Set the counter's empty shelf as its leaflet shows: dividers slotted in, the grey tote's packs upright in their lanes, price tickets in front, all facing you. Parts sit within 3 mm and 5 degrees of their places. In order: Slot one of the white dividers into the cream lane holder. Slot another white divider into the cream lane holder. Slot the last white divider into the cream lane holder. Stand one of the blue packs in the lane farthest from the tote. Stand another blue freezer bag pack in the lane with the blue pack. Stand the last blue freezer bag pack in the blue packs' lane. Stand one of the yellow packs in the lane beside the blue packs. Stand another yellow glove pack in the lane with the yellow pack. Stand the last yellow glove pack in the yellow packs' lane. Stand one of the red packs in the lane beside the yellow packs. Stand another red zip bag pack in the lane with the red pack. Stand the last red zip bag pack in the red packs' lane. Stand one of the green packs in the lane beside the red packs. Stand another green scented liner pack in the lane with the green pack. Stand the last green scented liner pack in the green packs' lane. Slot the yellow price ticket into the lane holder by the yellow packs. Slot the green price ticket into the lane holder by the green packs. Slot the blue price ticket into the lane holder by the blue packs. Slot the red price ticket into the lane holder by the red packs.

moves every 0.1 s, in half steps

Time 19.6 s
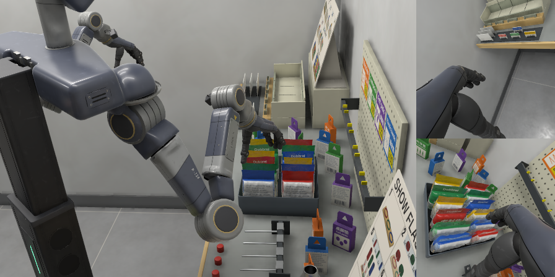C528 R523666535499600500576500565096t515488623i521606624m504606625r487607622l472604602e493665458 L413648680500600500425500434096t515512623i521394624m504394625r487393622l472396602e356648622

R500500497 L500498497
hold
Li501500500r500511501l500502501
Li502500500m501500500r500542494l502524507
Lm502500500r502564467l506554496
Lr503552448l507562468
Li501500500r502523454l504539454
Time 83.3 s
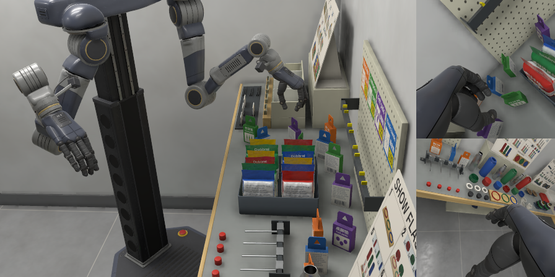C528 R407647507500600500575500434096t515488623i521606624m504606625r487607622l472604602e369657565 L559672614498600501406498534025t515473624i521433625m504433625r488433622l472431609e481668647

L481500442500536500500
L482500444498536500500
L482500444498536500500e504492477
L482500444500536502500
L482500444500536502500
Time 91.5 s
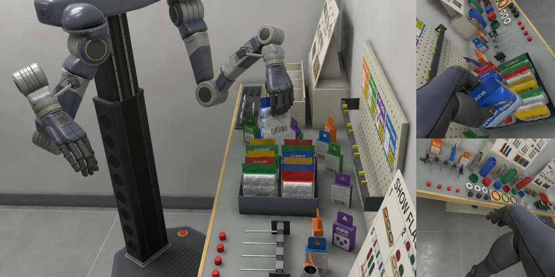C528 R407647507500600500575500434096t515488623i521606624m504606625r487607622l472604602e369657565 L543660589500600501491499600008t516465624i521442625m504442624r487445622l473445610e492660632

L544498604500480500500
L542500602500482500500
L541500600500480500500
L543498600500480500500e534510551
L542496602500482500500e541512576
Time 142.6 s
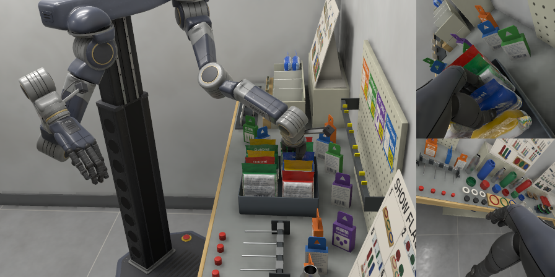C528 R414647498500600500576500435096t515488623i521606624m504606625r487607622l472604602e376657554 L557701565499600497478497403019t515472625i521437626m504437625r488438622l473437609e497634594

Lt500496499i500503500m500502500r500505500l500503500
Lt501490498i500504498m500502499r500506500l500504500
Lt501485497i499506498m500502499
L500498504t501482495i499508497m500503498
L501482506t501485496
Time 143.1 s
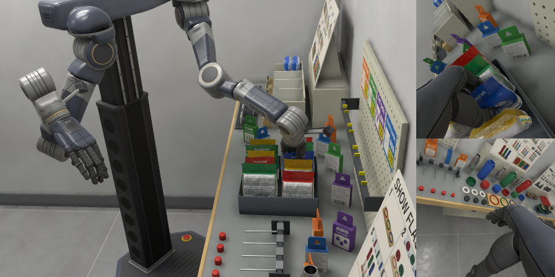C528 R414647498500600500576500435096t515488623i521606624m504606625r487607622l472604602e376657554 L557700566499600497478497403012t515467624i521440626m504440625r487443622l473443609e497634594

L501462506l500501500
L501444506
L501432506m500502500e479484490
L499420506e481478486
L500410504e489476487
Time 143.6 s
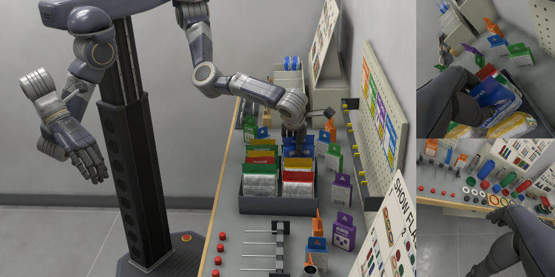C528 R414647498500600500576500435096t515488623i521606624m504606625r487607622l472604602e376657554 L558687566499600497478497403009t516465624i521440625m504440625r487443622l473443609e491631592

L500404504r500503499e493472485
L500402504m500502499e492460481
L498418502e492456481
L500440504500500500500e493462485
L500468504e495478492
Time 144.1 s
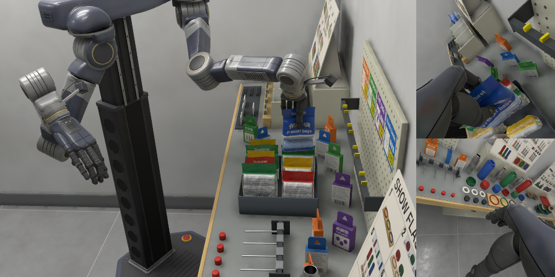C528 R414647498500600500576500435096t515488623i521606624m504606625r487607622l472604602e376657554 L558662567499600497478497403009t516464624i521441625m504441625r487444622l473443609e489622587

Le502492498
hold
hold
hold
hold
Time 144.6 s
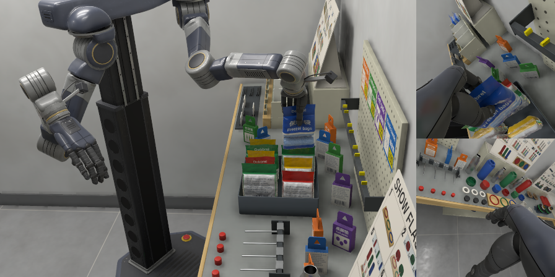C528 R415647498500600500576500435096t515488623i521606624m504606625r487607622l472604602e376657555 L558661567499600497478497403008t516464624i521441625m504441625r487444622l473443609e489621586

L498498504
L499498506
hold
hold
L503494530500506500500e482500498
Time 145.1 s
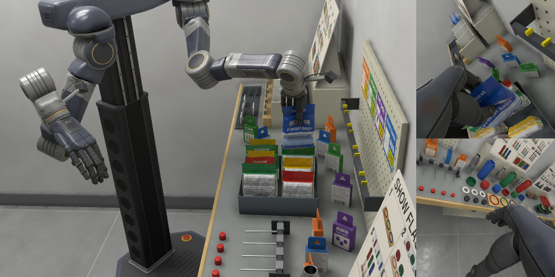C528 R414647498500600500576500435096t515488623i521606624m504606625r487607622l472604602e376657555 L558661567499600497478497403008t516464624i521441625m504441625r487444622l473443609e488621587

L508490560500514500500e460502498
L510490585502520500500e454512502
L512490601504522498500e459530512
L512488609504524498500e469540517
L514488609504524500500e480538518
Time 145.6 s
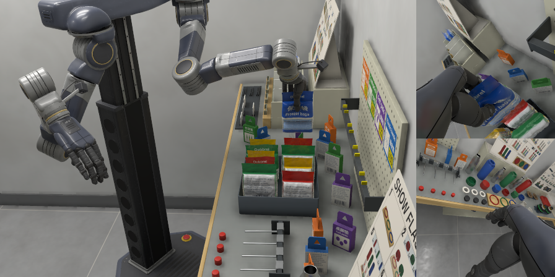C528 R414647498500600500576500435096t515488623i521606624m504606625r487607622l472604602e376657554 L561658590499600498460498408008t516464624i521441625m504441625r487444622l473444609e477627588

L514490607504524500500e488534519
L514488605504524498500e492532519
L514488605504524498500e498528516
L512488605504524498500e505524514
L510490608504524498500e513522513
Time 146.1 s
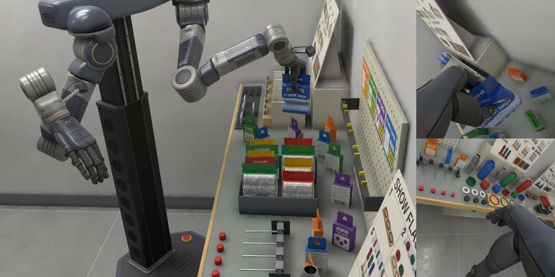C528 R414647498500600500576500435096t515488623i521606624m504606625r487607622l472604602e376657555 L565655619500600501440501420008t516464624i521441625m504441625r487444622l473444609e476635593

L510490608504524498500e521520512
L510490608504524498500e531514509
L508490608504524498500
L506492608502524498500
L504492608502524498500
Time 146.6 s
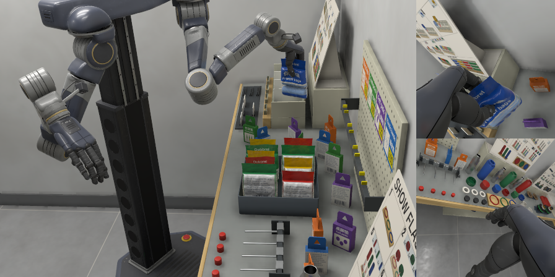C528 R414647498500600500576500435096t515488623i521606624m504606625r487607622l472604602e376657554 L567653646503600503424504435008t516464624i521441625m504441625r487444622l473444609e487639596

L502492606504524498500
L500494606504524498500
L498494609502524496500
L498494609502524496500
L498494609502524498500
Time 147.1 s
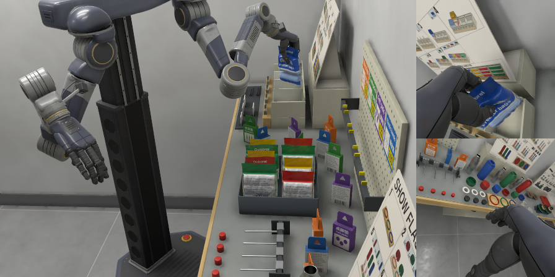C528 R415647498500600500576500435096t515488623i521606624m504606625r487607622l472604602e376657554 L568651675506600504412507454008t516464624i521441625m504441625r487444622l473444609e515640607

L496494607502524498500
L494496609502524496500e600484603
L494496609502524496500e587480612
L492494609502522496500e570480622
L492494609502522496500e554480625
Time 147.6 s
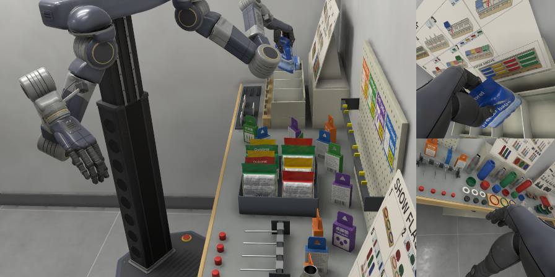C528 R415647498500600500576500435096t515488623i521606624m504606625r487607622l472604602e376657555 L567650708510599503403510478008t516464624i521441625m504441625r487444622l473444609e541635637

L492494607502524496500e538478627
L492494607502522498500e524472626
L492494607502522498500
L492496607500522496500
L492496607500522496500
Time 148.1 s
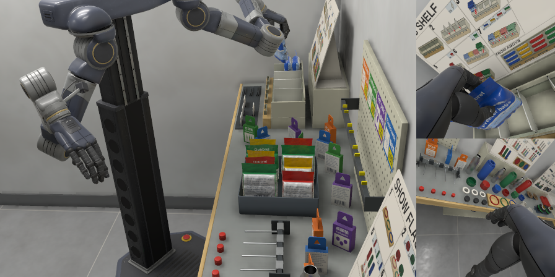C528 R415647498500600500576500435096t515488623i521606624m504606625r487607622l472604602e376657554 L566649738513599501401513501008t516464624i521441625m504441625r487444622l473444609e546628673

L494500603502522496500
L497514599502522496500
L503532590502522498500
L507548576502518498500e457480576
L509558557502514498500
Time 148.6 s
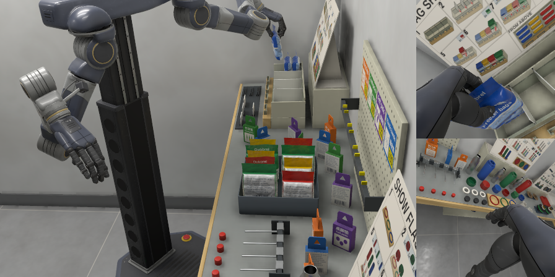C528 R415647498500600500576500435096t515488623i521606624m504606625r487607622l472604602e376657554 L567656764514599498404515522008t516464624i521441625m504441625r487444622l473444609e536621700

L509556533502508498500
L507548513502504496500
L506528501
hold
hold
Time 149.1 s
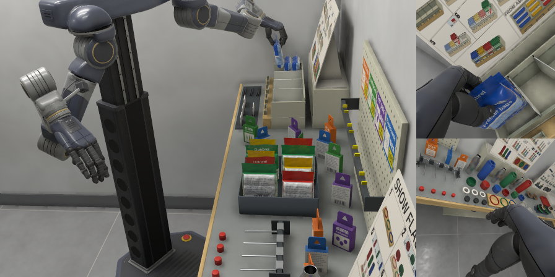C528 R415647498500600500576500435096t515488623i521606624m504606625r487607622l472604602e376657555 L569667768516599497405516527008t516464624i521441625m504441625r487444622l473444609e531622706

hold
hold
hold
hold
L496496496
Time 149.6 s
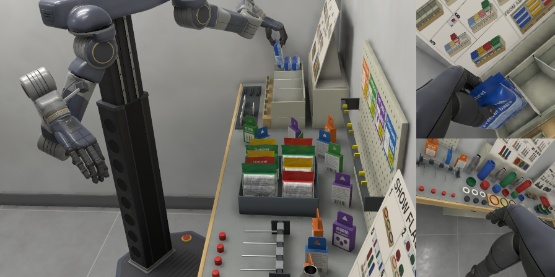C528 R415647498500600500576500435096t515488623i521606624m504606625r487607622l472604602e376657555 L569667768516599498405516526008t516464624i521441625m504441625r487444622l473444609e531622705

hold
L498498498
hold
hold
hold
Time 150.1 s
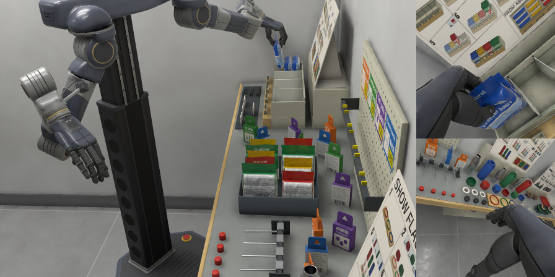C528 R415647498500600500576500435096t515488623i521606624m504606625r487607622l472604602e376657555 L569667768516599498405516526008t516464624i521441625m504441625r487444622l473444609e531622705

hold
hold
hold
hold
hold
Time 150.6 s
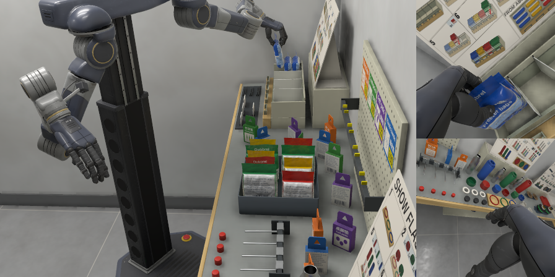C528 R415647498500600500576500435096t515488623i521606624m504606625r487607622l472604602e376657555 L569667768516599498405516526008t516464624i521441625m504441625r487444622l473444609e531622705

hold
hold
hold
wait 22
L500520498500504502500
L500542500500506504500
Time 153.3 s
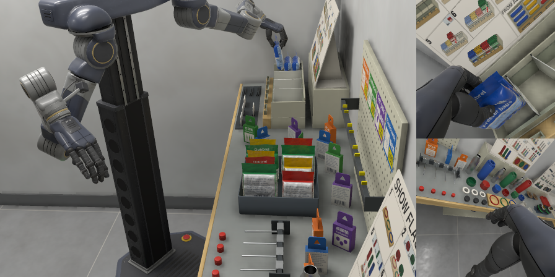C528 R415647498500600500576500435096t515488623i521606624m504606625r487607622l472604602e376657555 L569669768515599498405516528008t516464624i521441625m504441624r487444622l473444609e530623705

L500554500500508504500
L502554500502508504500
L500552500
L496548500
L496538500
